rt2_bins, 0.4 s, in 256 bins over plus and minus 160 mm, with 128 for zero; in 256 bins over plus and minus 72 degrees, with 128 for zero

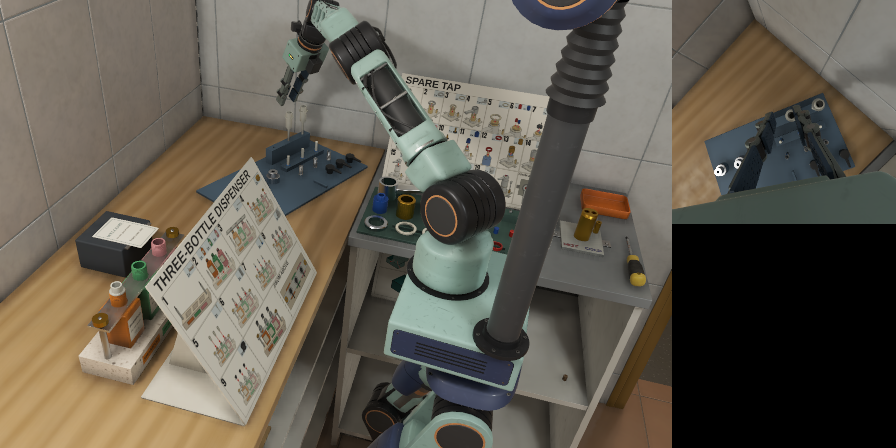R 573 -555 1046, 37 -20 -91, -47 -88 0, 32. Base. Camera -11 902 1722, 23 -79 -57, -95 -32 7

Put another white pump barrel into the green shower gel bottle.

0 126 122 116 128 128 127 196 128 128 128
